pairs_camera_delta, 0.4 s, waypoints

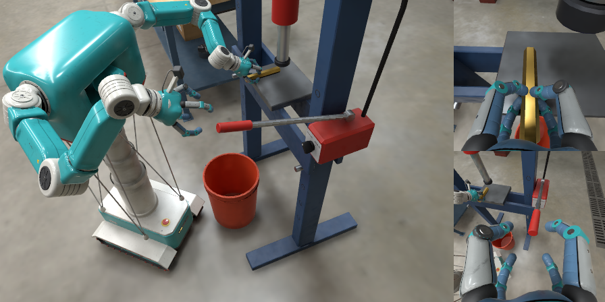R -74 -94 875, 68 8 73, 5 99 -15, 70, tips 0 -42 123, 41 0 123, 0 41 123, -41 0 123. L 134 -331 1516, 76 16 63, 64 -4 -77, 18, tips 0 10 114, 12 0 116, 0 -21 121, -23 0 121. Camera 1838, -7 -65 -75

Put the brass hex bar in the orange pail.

R: position x=+0 y=+0 z=+0 grip=+1 thumb thumb_x=+0 thumb_y=+1 thumb_z=+0 index index_x=+1 index_y=+0 index_z=+0 middle middle_x=+0 middle_y=+1 middle_z=+0 ring ring_x=-1 ring_y=+0 ring_z=+0 | L: position x=-8 y=-6 z=-12 rotation rx=-0.1 ry=-0.1 rz=+0.1 grip=-15 thumb thumb_x=+0 thumb_y=-11 thumb_z=-8 index index_x=-25 index_y=+0 index_z=-20 middle middle_x=+0 middle_y=+37 middle_z=-28 ring ring_x=+39 ring_y=+0 ring_z=-30
